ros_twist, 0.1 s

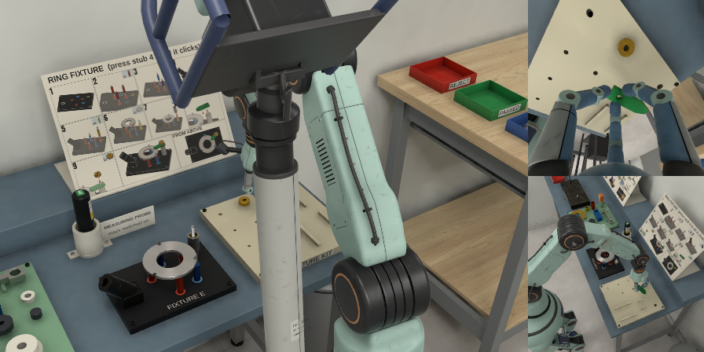R 494 -120 69, 3 -13 -99, 21 -97 13, 20, tips 0 -17 145, 17 9 146, -16 8 146. Base. Camera -555 562 978, 69 -45 -57, -53 -85 2

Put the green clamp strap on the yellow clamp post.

twist: {linear: {x: -0.021, y: 0.108, z: 0.056}, angular: {x: -0.03, y: 0.34, z: 2.00}}
gripper: {position: 0.005}
thumb: {thumb_x: 0.000, thumb_y: 0.000, thumb_z: 0.000}
index: {index_x: 0.000, index_y: 0.000, index_z: 0.000}
middle: {middle_x: 0.010, middle_y: 0.004, middle_z: -0.007}
cmd_vel: {linear: {x: 0.000, y: 0.000}, angular: {z: 0.00}}
